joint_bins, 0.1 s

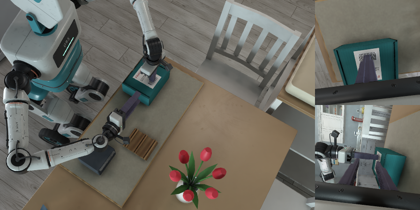R joints 76 65 -88 105 -6 35 -7, 495 -87 165, 24 97 -10, -3 -10 -99, 50. L joints 117 12 -116 75 -58 79 40, 515 59 105, -1 0 -100, -23 -97 0, 0. Torso joints 204. Base. Camera 741 -648 1428, -11 40 -91, 94 33 3

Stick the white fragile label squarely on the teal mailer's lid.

128 128 128 127 128 128 128 99 127 127 128 126 128 128 127 0 128 128 128 128
